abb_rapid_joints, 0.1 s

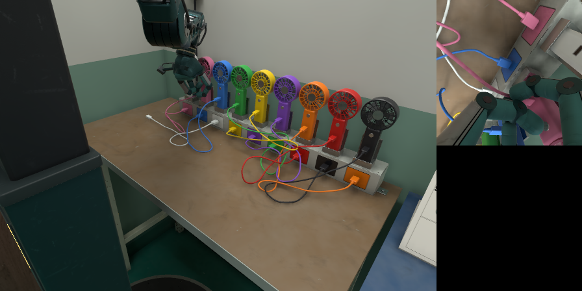R joints -36 23 69 12 -111 39, 434 243 99, 31 -3 -95, 95 0 31, 16, tips 0 29 107, 8 5 132, -8 5 132. Torso joints 830. Base. Camera -181 -419 439, 64 58 -50, 68 -73 1
MoveAbsJ [-35.7,23.2,69.3,12.1,-111.1,39.1], vmax, fine, tool0;
g_MoveTo 15.6;
Set_thumb [0.0,29.1,106.6];
Set_index [8.5,4.9,131.9];
Set_middle [-8.1,4.7,131.7];
Set_torso [829.9];
Set_base [0.0,0.0,0.0];

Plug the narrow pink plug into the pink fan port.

MoveAbsJ [-35.6,23.5,68.7,12.1,-111.0,39.1], vmax, fine, tool0;
g_MoveTo 0.1;
Set_thumb [0.0,29.1,104.7];
Set_index [-1.9,-0.7,124.9];
Set_middle [4.0,-2.4,120.2];
